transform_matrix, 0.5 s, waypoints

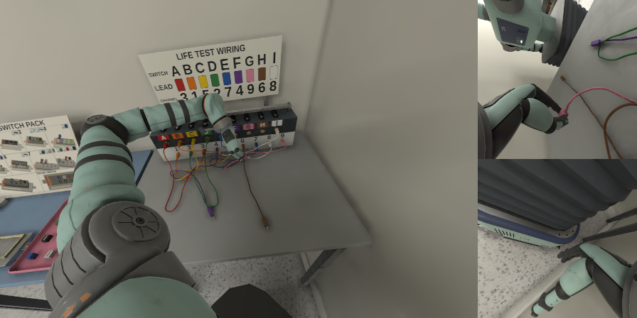R 57 -299 383, -21 -43 -88, 50 72 -47, 81, tips 13 -10 103, 18 89 104, 3 90 105. L 437 352 958, 34 -22 -92, 54 84 0, 0, tips 13 -31 104, 13 -50 105, 6 -38 52. Base. Head 41 37. Camera 138 58 1346, 51 52 -68, 65 -76 -10
right matrix: -0.839 0.502 -0.211 0.057 0.541 0.725 -0.427 -0.299 -0.061 -0.472 -0.879 0.383; gripper: 0.081; thumb: 0.013 -0.010 0.103; index: 0.018 0.089 0.104; middle: 0.003 0.090 0.105
left matrix: -0.773 0.537 0.338 0.437 0.491 0.844 -0.217 0.352 -0.402 -0.002 -0.916 0.958; gripper: 0.000; thumb: 0.013 -0.031 0.104; index: 0.013 -0.050 0.105; middle: 0.006 -0.038 0.052
base: 0.000 0.000 0.000
head: 0.712 0.640

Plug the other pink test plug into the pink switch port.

right matrix: -0.839 0.502 -0.211 0.057 0.541 0.725 -0.427 -0.299 -0.062 -0.472 -0.879 0.383
left matrix: -0.915 0.000 0.403 0.478 0.000 1.000 -0.001 0.367 -0.403 -0.001 -0.915 0.963; thumb: 0.014 -0.044 0.099; index: 0.015 -0.038 0.101
